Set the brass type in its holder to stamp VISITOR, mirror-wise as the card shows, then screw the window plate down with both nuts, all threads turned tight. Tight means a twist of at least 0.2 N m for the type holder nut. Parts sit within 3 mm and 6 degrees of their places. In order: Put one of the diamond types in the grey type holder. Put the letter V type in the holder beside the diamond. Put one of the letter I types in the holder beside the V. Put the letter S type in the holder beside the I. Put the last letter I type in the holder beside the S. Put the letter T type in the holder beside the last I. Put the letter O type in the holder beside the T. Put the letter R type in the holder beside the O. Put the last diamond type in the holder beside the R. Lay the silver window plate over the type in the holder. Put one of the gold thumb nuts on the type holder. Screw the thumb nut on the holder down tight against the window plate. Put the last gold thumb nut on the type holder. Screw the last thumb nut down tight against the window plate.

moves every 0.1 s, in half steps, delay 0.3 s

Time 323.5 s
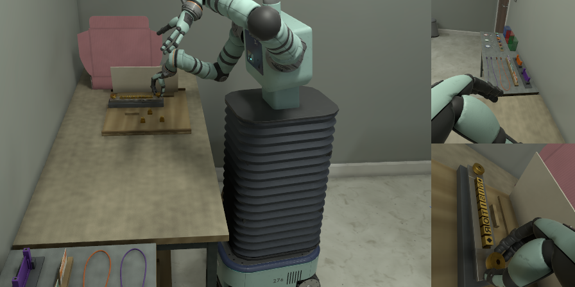C527 R440699751500600500418500558023t514522605i518558606m503558605e507684787 L461601610422563495475476594081t513510603i518411604m503411605e535578578

R504496502500386500500t499499500
R503496498498384501500
R502496499497384499500
R501496502497388499500t500505500i500496500m500497500e478424525
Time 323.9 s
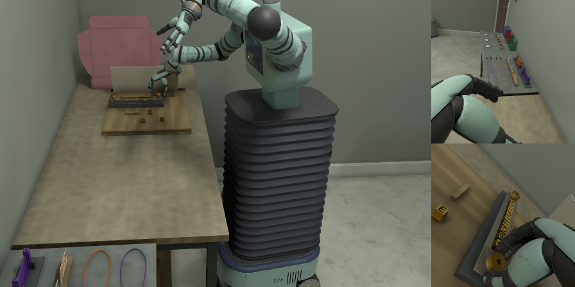C527 R440699751501600501400501495028t514519605i518560606m503559605e508666809 L461601610422563495475476594081t513510603i518411604m503411605e535578578

R498494501497408502500t500507500i500493500m500499500
R498496501497432502500i500493500
R503498501498462501500t500502500i500493500m500501500
R502500499500492500500t499504499i500497499m500499500
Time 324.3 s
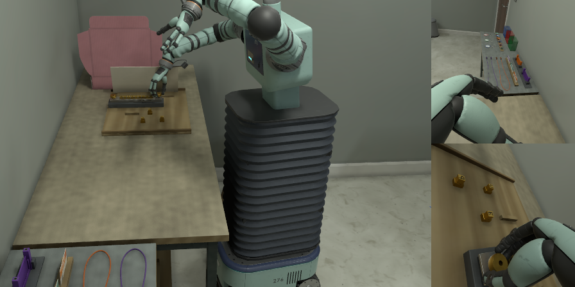C527 R440699751500600501437501422024t513521605i518558606m503558605e507647820 L461601610422563495475476594081t513510603i518411604m503411605e534578578

R502500499500520500500t499509497i500495498m500497499
R500498500500544500500t499511497i499494498m500496499
R500498500500568500500i499494498e520516502
R502498499500586500500
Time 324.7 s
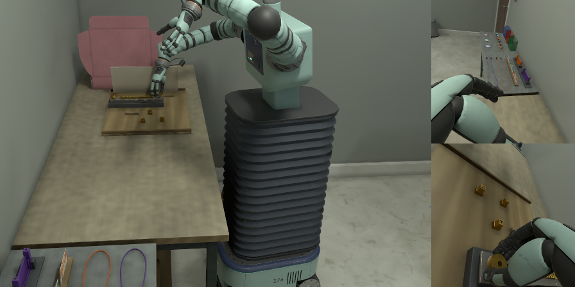C527 R440699751500600500454500411020t514523605i518554606m503558605e504645819 L461601610422563495475476594081t513510603i518411604m503411605e534578578

R500498500500594500500t501509498
R498498501498596501500t502509498i499493498e505576466
R498498501499596503500
R499498503500594500500
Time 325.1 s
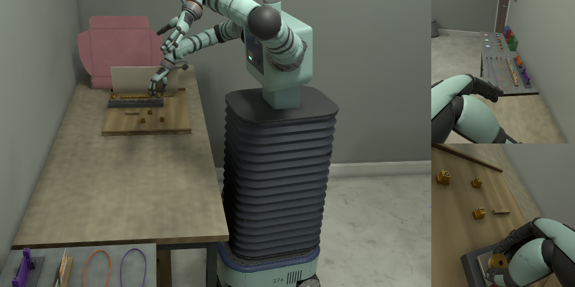C527 R440699751500600501420501440018t512525605i518554606m503556605e508648819 L461601610422563495475476594081t513510603i518411604m503411605e535578578

R499498503500594500500e479584421
R502498503501592502500
R502498503503576501500
R502498503502556499500t500507498i500495498
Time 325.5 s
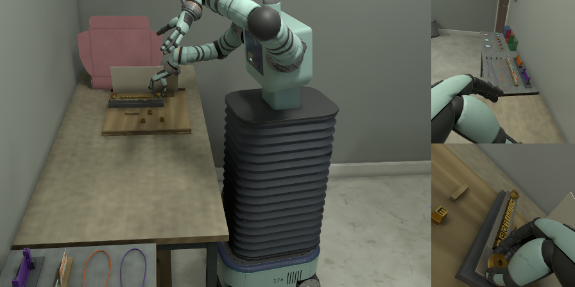C527 R440700751500600499402500518018t513524605i518554606m503556605e507665810 L461601609422563495475476594081t513510603i518411604m503411605e534578578

R504496502502530499500t500502500i500498500m500499500
R504496502503510501500t500499500i500501500m500501500
R503494505t500498500m500501500
R503494505502496499500t500498500i499501500m500502500
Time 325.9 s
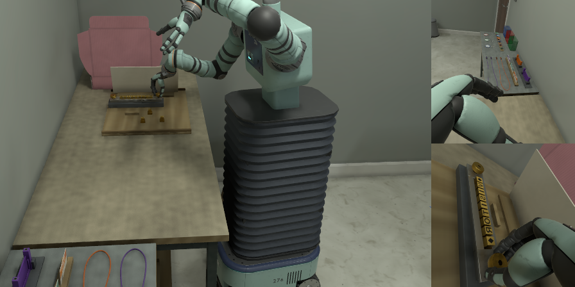C527 R440700751500600499423501564018t513525605i518555606m503556605e505682789 L461601609422563495475476594081t513510603i518411604m503411605e535578578

R503494501500478500500t500498500i500502500m500503500
R502496499500456500500t500497500i500503500m500503500
R503496501500432500500m500501500
R502496503500412500500i500502500m500499500
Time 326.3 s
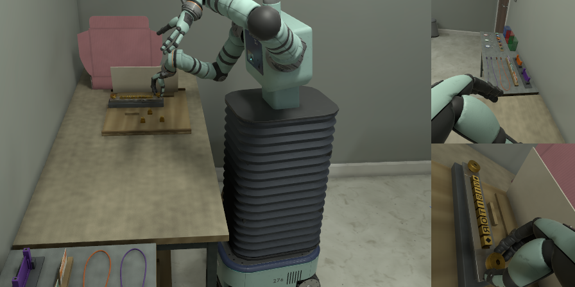C527 R440699751500600500422500563023t514522605i518557606m503558605e505684786 L461601610422563495475476594081t513510603i518411604m503411605e535578578

R503496501500404500500m500499500
R502496499498404501500t499499500
R502496499497404499500i500500499
R503494501498404501500t499500499
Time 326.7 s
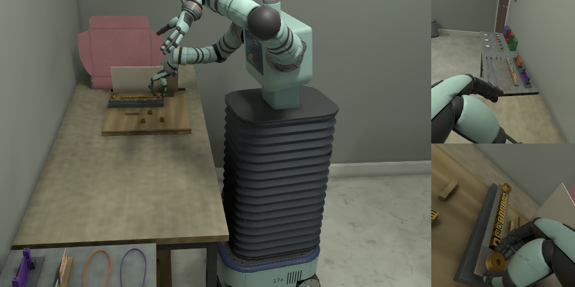C527 R440699751500600501402500522027t513520605i518559606m503560605e506668806 L461601610422563495475476594081t513510603i518411604m503411605e535578578

R503494501498404501500e486424527
R501494502498408501500t500505500i500497500m500497500
R500494500498424501500i500496500m500495500
R500498500498444501500i500496500m500495500
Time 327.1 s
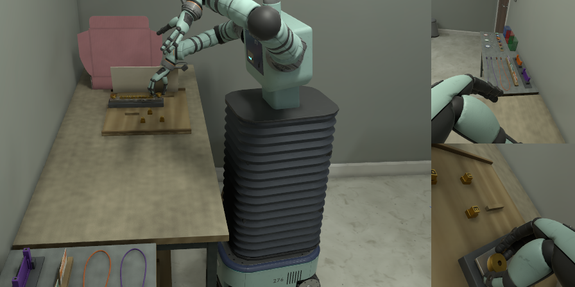C527 R440699751500600501418501443028t513519605i518560605m503559605e508649819 L461601610422563495475476594081t513510603i518411604m503411605e535578578

R500500500498468501500t500500499i500496500m500495500
R502500499500494500500i500496501m500500499
R503498501502522499500t499501499i500496500
R503498501500544500500t500505499i500499499m500498499e512500504
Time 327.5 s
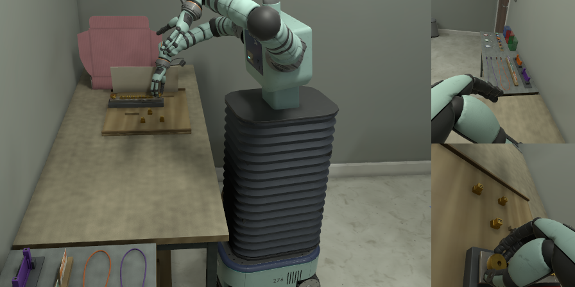C527 R440699751499600500456500410021t513522605i518556605m503555605e503641820 L461601610422563495475476594081t513510603i518411604m503411605e534578578

R503498501500568500500t501509498i499497498m500496499e523522502
R502498499500586500500t501507499m500496500
R502498499498594501500
R500496500499594503500i500496499m501495499
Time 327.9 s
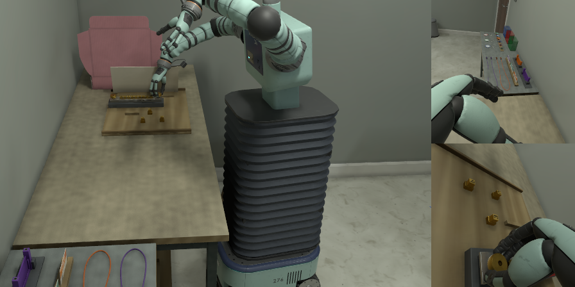C527 R440700751500600500443500418021t513521604i518554606m503555605e504641820 L461601610422563495475476594081t513510603i518411604m503411605e535578578

R501496502501594502500t500505499m501494498
R501498502500596500500t500506499i500495499
R501498502500596500500e478592422
R503496501502592499500
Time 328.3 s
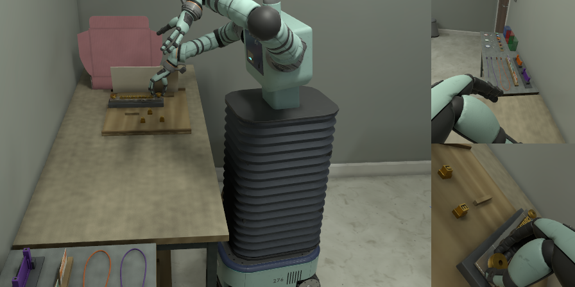C527 R440700751500600500402500481018t514524604i518555605m503555606e507653817 L461601610422563495475476594081t513510603i518411604m503411605e535578578

R503496501503576501500
R503496501501554502500
R503498501500530500500
hold
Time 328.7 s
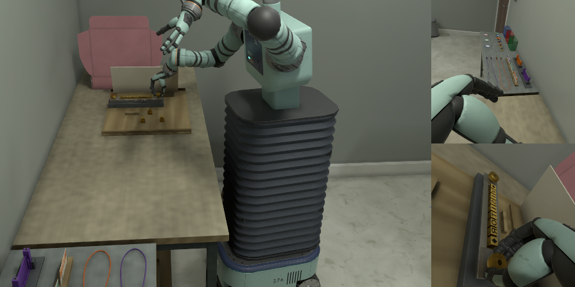C527 R440700751500600499413500549018t514524604i518555605m504555605e503672801 L461601609422563495475476594081t513510603i518411604m503411605e535578578

hold
hold
R506496501t499505499i499497499m500497499
Rt500502500i500499500m500499500
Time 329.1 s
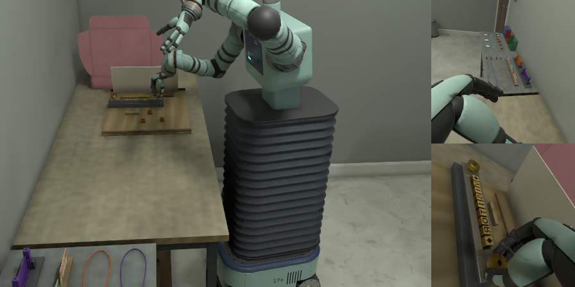C527 R439700751499600500424500565018t514523604i518554605m504555605e504681790 L461601610422563495475476594081t513510603i518411604m503411605e535578578

R503494501t500499500i500501500m500501500
R503494501500496500500t500498500i500501500
R503494501500478500500t500498500i500502500m500502500
R503494501500456500500t500498500i500502500m500502500
R503496501499432498500t500498500i500502500m500503500
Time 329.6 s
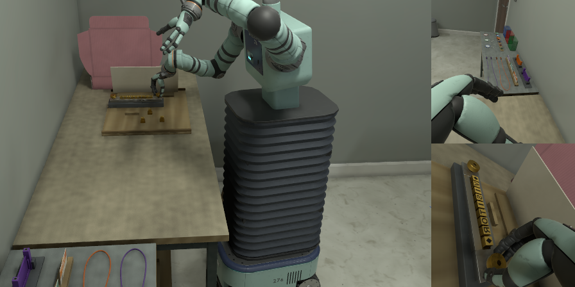C527 R440699751499600500424500565021t514522605i518556605m504556606e504681789 L461601610422563495475476594081t513510603i518411604m503411605e535578578

R503498501499414498500t500498500
R504496500500404500500t499499500
R503496498500402500500i500501500
R503496498499404498500
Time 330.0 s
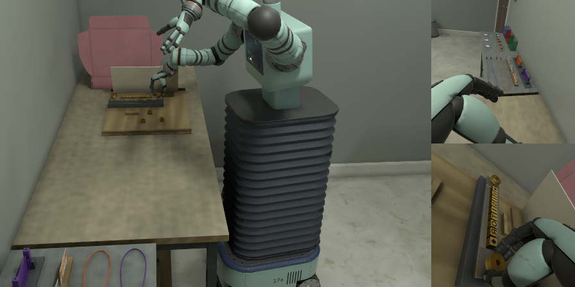C527 R440699751500600500405500531025t514520605i518558605m504558606e503670803 L461601610422563495475476594081t513510603i518411604m503411605e535578578

R502496499497406499500
R502496499497404499500t499500500
R501496502498408501500t499503500i500497500m500496500
R499496503498424501500t499506500i500494500m500494500e478472499
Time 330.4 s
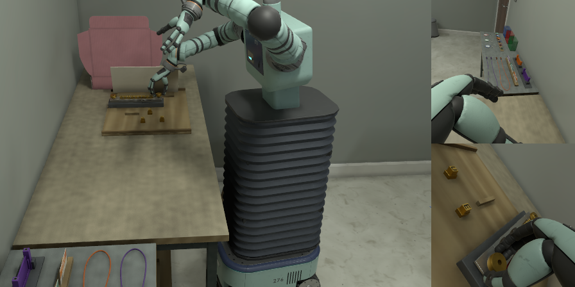C527 R440699751501600501409501459027t513520605i518559605m504559606e506651818 L461601610422563495475476594081t513510603i518411604m503411605e535578578

R500496500498444501500m500494500
R502498499497470499500t500503500i499494500m500499499
R502498499497494499500t500504499i499498499m500498499
R502500499500520500500t500509497i499496498m500497498
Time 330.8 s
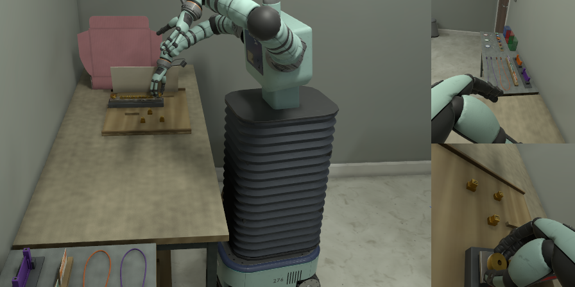C527 R440699751500600501450501414021t513522605i518556606m504556606e502638821 L461601610422563495475476594081t513510603i518411604m503411605e534578578

R502500499500544500500t500510497i500495498
R502498499500568500500m500496499e517510504
R502498499500584500500t501506499i500497500
R500498500500592500500
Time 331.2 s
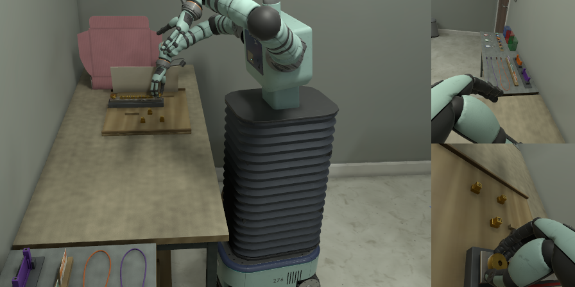C527 R440700751500600500447500415019t513523604i518554605m504555605e502638820 L461601610422563495475476594081t513510603i518411604m503411605e535578578

R498498501501596502500t501506499i499496499
R501498502501596502500t501507498i499495498e495590458
R501496502501596502500t500508498
R501498502500596500500t500507498
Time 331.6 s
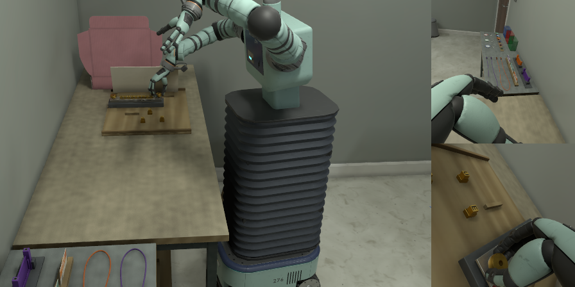C527 R440700751501600500407501464018t513524604i518555606m504556606e505645820 L461601610422563495475476594081t513510603i518411604m503411605e535578578

R501498502500592500500t499506499i500495499
R502496503501576502500t499505499i500496499
R504496502503556501500t499504499i500497499m500497499
R504496502503530501500t500502500i500499500m500499500
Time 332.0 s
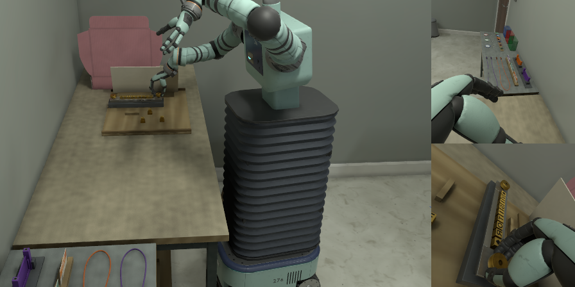C527 R440700751500600499406501535018t513524604i518555605m504555606e503664808 L461601609422563495475476594081t513510603i518411604m503411605e534578578

R504494502t501500500i499500500m500501500
R504494502502502499500t500499500i499501500m500501500
R503494501500498500500t500498500i500502500m500502500
R503496501500478500500t500498500i500502500m500503500
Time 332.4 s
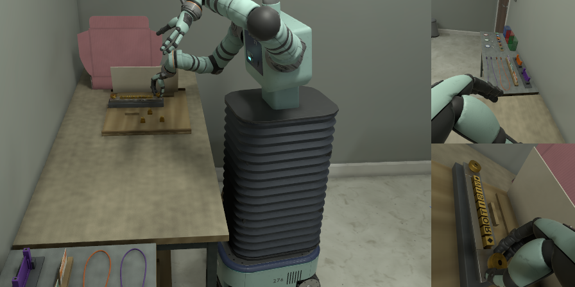C527 R440700751499600500424500565020t513523605i518555605m504556606e501678793 L461601609422563495475476594081t513510603i518411604m503411605e535578578

R503496501500454500500t500498500i500502500
R503496501500432500500
R501496502500414500500
R503496501499406498500
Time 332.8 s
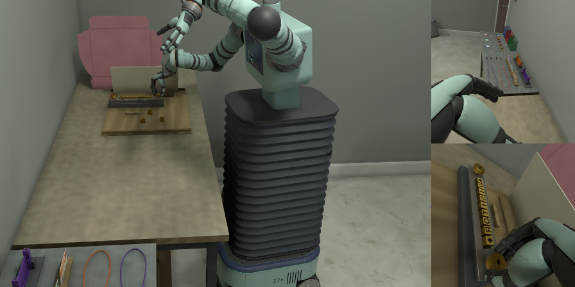C527 R440699751500600500420500560024t513522605i518558606m504558606e501675796 L461601610422563495475476594081t513510603i518411604m503411605e535578578

R504496500499404498500t499499500m500500499
R502494499498404501500
R502496499498404501500
R503496501497404499500
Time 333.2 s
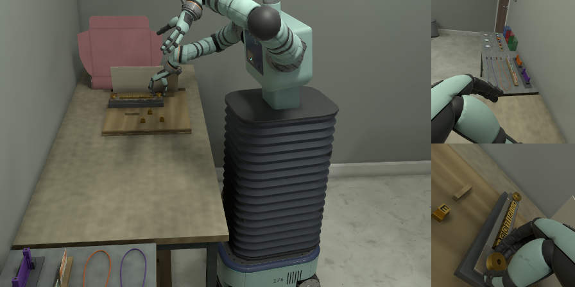C527 R440699751501600501400501495026t513520605i518559606m504559606e504657813 L461601610422563495475476594081t513510603i518411604m503411605e535578578

R501494502497410499500t500504500i500496500m500497500e477444505
R498494501498426501500t500506500i500494500m500495500
R500498500498444501500i500494500m500495500
R502500499498468501500t500501500i500493500m500495500
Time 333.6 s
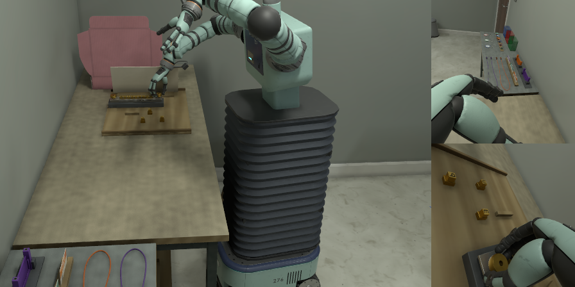C527 R441699751501600501429501430027t513520605i518559606m504559605e504639821 L461601610422563495475476594081t513510603i518411604m503411605e534578578

R502500499500492500500t499503499i500497499m500499500
R501500502500520500500t500508498i500495498m500499499
R501500502500546500500t500511497i500495498m500499499
R502500499500568500500i499494498m500498499
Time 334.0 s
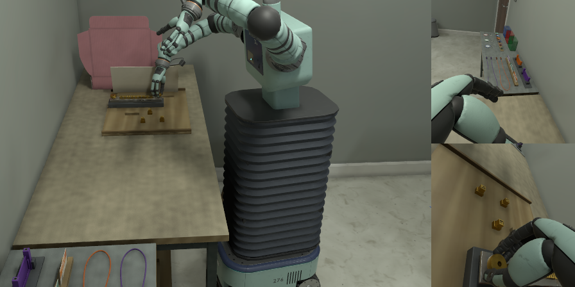C527 R440699751500600500457500410020t513522605i518554606m503555606e501636820 L461601610422563495475476594081t513510603i518411604m503411605e534578578

R502498499500584500500e521542499
R500498500500592500500t501508498m500497499
R498498501501596502500
R499498503501596502500
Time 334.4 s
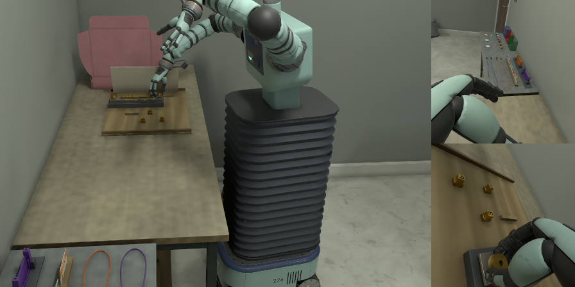C527 R440700751500600500431501427018t513524604i518554605m503556605e502636821 L461601610422563495475476594081t513510603i518411604m503411605e535578578

R501498502499596503500
R501498502500596500500
R502498503500592500500
R502496503501576502500
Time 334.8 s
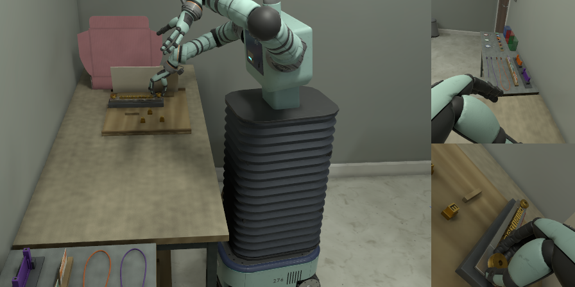C527 R440700751500600500400500500018t514524604i518554605m503556605e504652816 L461601609422563495475476594081t513510603i518411604m503411605e534578578

R502496503503556501500
R504498502503530501500
hold
hold
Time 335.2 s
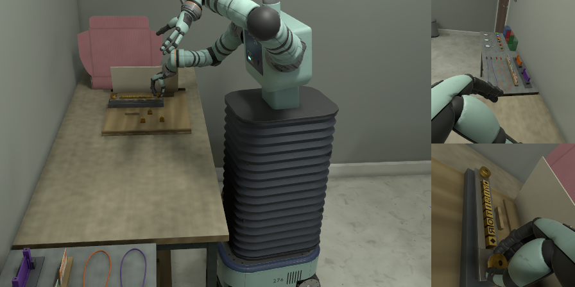C527 R439700751499600499419500558018t514524604i518554605m503556605e500670801 L461601609422563495475476594081t513510603i518411604m503411605e535578578

R505496504t500506499i500495499
R505494504499500498500t500502500i500498500m500499500
Rt500499500i500501500m500501500
R504494502502498499500t500499500m500501500
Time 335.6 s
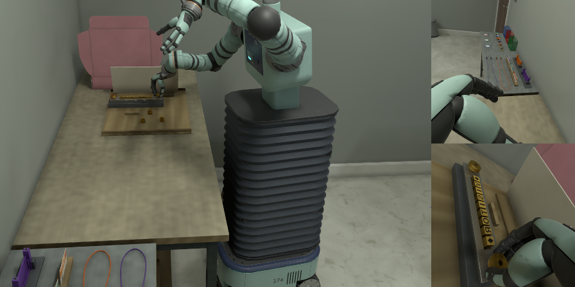C527 R439700751499600500424499565018t514524604i518554605m503556605e499675795 L461601610422563495475476594081t513510603i518411604m503411605e535578578

R504494502502478499500t499498500i499502500m500502500
R503494501500454500500t499498500i500502500m500503500
R503496501500432500500t500497500
R501496502500414500500i500501500
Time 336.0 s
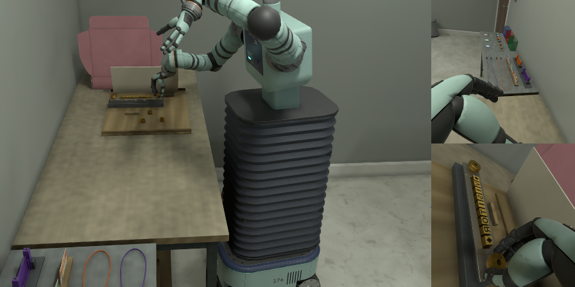C527 R440699751500600500422500563021t514523605i518557606m503557605e499675795 L461601610422563495475476594081t513510603i518411604m503411605e535578578

R503496501500406500500
R503496501500404500500
R503496501497402499500t499500500i500501500
R503496498497402499500
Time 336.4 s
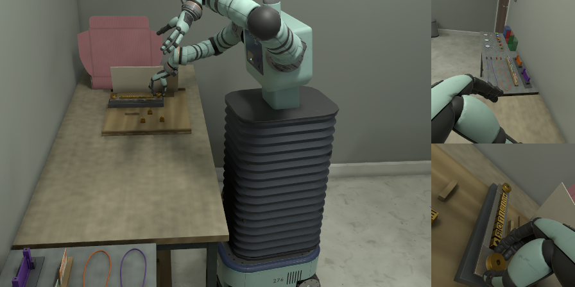C527 R440699751500600501402500522026t514520605i518558606m503560605e501660810 L461601610422563495475476594081t513510603i518411604m503411605e535578578

R502496499498404501500t499500500
R501496502498408501500t499504500i500494500m500497500e477440505
R499494503498424501500t500506500i500492500m500494500
R498496501498444501500i500492499
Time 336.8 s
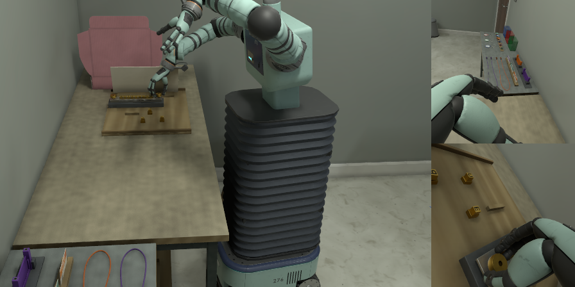C527 R441700751501600501418501443027t513520605i518559606m503560605e504641820 L461601610422563495475476594081t513510603i518411604m503411605e535578578

R500498500498470501500t500500499i500497499m500494500
R501498502498494501500t499503499i500495499m500499500
R501498502500520500500t499508498i499493498m500499499
R503498501500544500500t499511498i499491498m500498499
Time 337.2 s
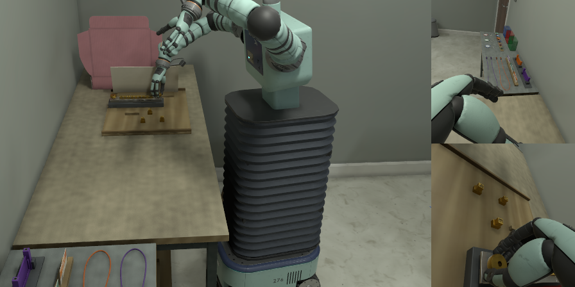C527 R440700751500600500456500410020t514522605i518554606m503555606e500634820 L461601610422563495475476594081t513510603i518411604m503411605e534578578

R503500501502568499500m500497499
R502500499502584499500t501509498e519544500
R500498500499592503500m501496498
R499498503499596503500
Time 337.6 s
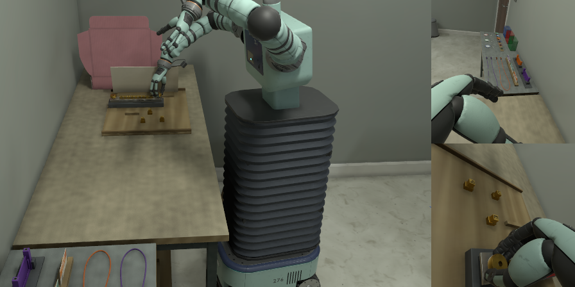C527 R440700751500600500437501422018t512524604i518553606m503555606e500632821 L461601610422563495475476594081t513510603i518411604m503411605e535578578

R500498504501596502500
R500498504501596502500
R502498503501596502500
R502498503502592499500
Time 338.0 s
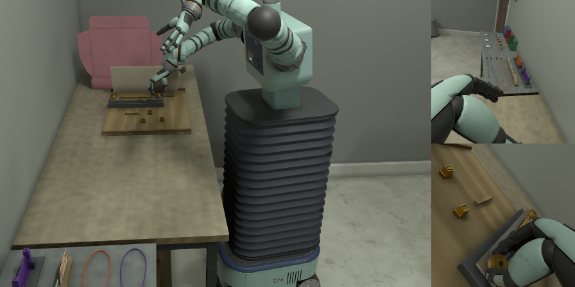C527 R440700751500600500402500481017t513524605i518553606m504555605e503645819 L461601609422563495475476594081t513510603i518411604m503411605e535578578

R504498502502576499500
R504498502503556501500t500506498i499494498m500497499
R504496502502530499500t500502500i500498500m500499500
Rt499500500i500501500m500501500
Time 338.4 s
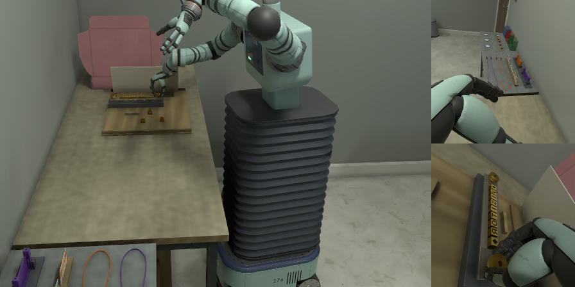C527 R439700751500600499413500549017t514524605i518553606m504555605e499664806 L461601609422563495475476594081t513510603i518411604m503411605e535578578

R506496501t500499500i500501500m500502500
R506494501502496499500t500498500i500502500m500502500
R503494501500478500500t500498500i500502500m500503500
R503496501500456500500t499496500i499504499m500504500
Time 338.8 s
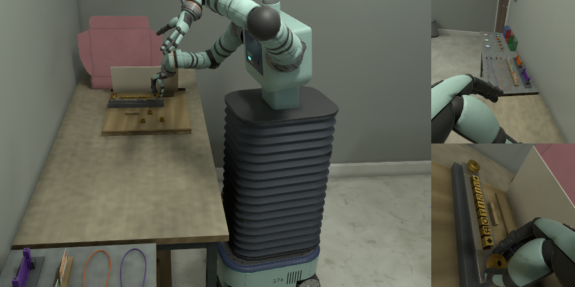C527 R439700751500600500424500565020t514523605i518555607m504556605e498672797 L461601610422563495475476594081t513510603i518411604m503411605e535578578

R503496501500432500500t499497500i499505499m500502500
R502496499500414500500t499499500i499503499
R502496499500406500500
R504496500500404500500i500499500
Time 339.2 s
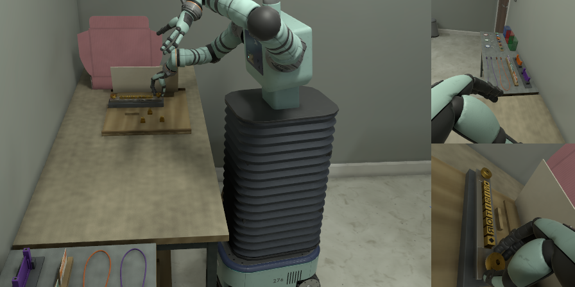C527 R440699751500600500411500546027t514520605i518558606m504560605e498667803 L461601610422563495475476594081t513510603i518411604m503411605e535578578

R504496500499404498500
R502496499499404498500
R502496499497404499500
R501496502497408499500t499504500i500496500m500497500
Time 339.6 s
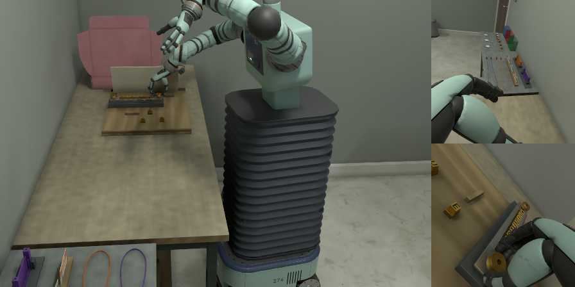C527 R440699751500600501403500477028t513519605i517560606m504560605e503649817 L461601610422563495475476594081t513510603i518411604m503411605e535578578

R498496501498426501500t499506500i500494500m500495500
R498496501497444502500t500506500i500493500m500495500
R502498499497468499500t500501500i500493500m500494500
R502498499500494500500t500503499i500496499m500499499
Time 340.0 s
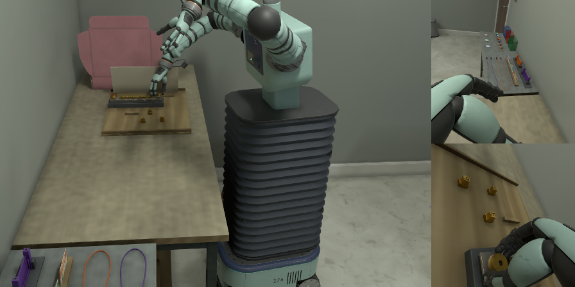C527 R440700751500600501441501420024t513521605i518558606m504558605e501632821 L461601610422563495475476594081t513510603i518411604m503411605e534578578

R502500499500522500500t500508498i500495498m500499499
R503500501500544500500t500512497i500494498m500499499
R504498500500564500500m500498499e515512505
R503498498500580500500i499494498m500497499
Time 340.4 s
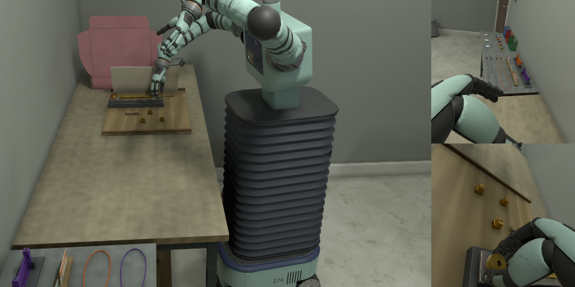C527 R440700751500600500456500410020t513521605i518554606m504554606e499632820 L461601610422563495475476594081t513510603i518411604m503411605e535578578

R500498500500592500500t501507498
R498498501501596502500t502508498i499494498m500495498
R498498501499596503500
R499498503499596503500
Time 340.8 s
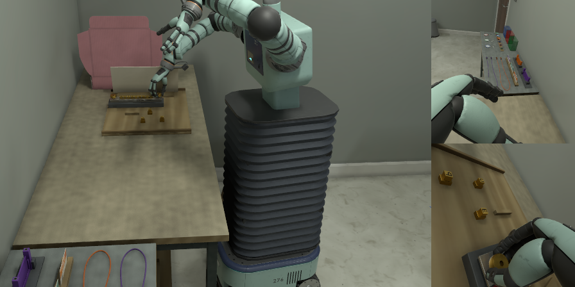C527 R441700751501600500421501439018t512525604i518554606m504556605e502634821 L461601610422563495475476594081t513510603i518411604m503411605e535578578

R500498504500594500500t500508498m500496499
R502496503502592499500t499507498
R502496503503578501500t499506499i500495499m500497500
R502496503503558501500t499507498i500494498m500497499
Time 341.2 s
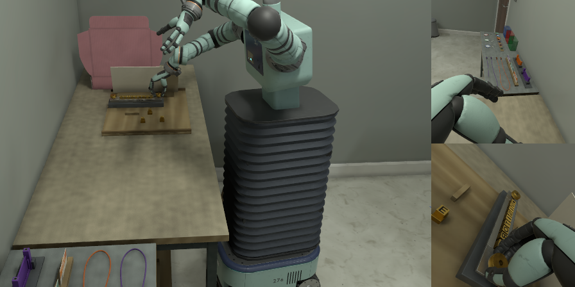C527 R440700751500600499401500516018t514525604i518554605m503556605e501653815 L461601609422563495475476594081t513510603i518411604m503411605e535578578

R505496504503534501500t499506499
Rt499508498
R504498502500502500500m500496499
Ri499493499
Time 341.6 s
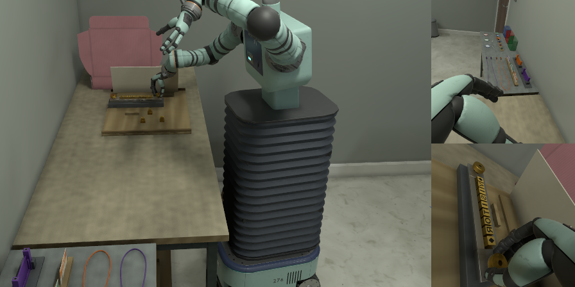C527 R439700751500600500423500563018t514524605i519554605m503556605e496669800 L461601609422563495475476594081t513510603i518411604m503411605e535578578

hold
Rt499506499i499495499m500497499
R504496502t500502499i500498499m500499499
Rt500499500i500500499m500501500
R505494504t500499500i500501500m500501500
R505494504500496500500t500498500i500502500m500502500
R504494502500480500500t500498500i500502500m500502500
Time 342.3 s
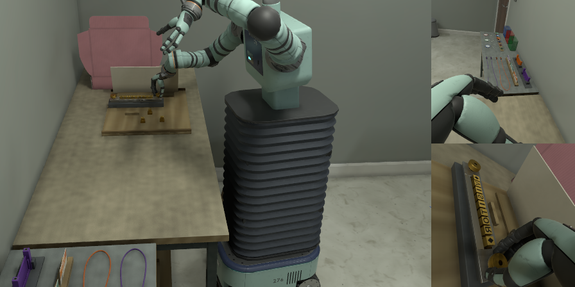C527 R439700751500600500424500565018t513524605i519554606m503556606e496670798 L461601610422563495475476594081t513510603i518411604m503411605e535578578

R503494501502458499500t500496500i500503499m500503500
R500496500500434500500t500497500m500502500
R500496500500416500500m500501500
R503496501500408500500i499501500
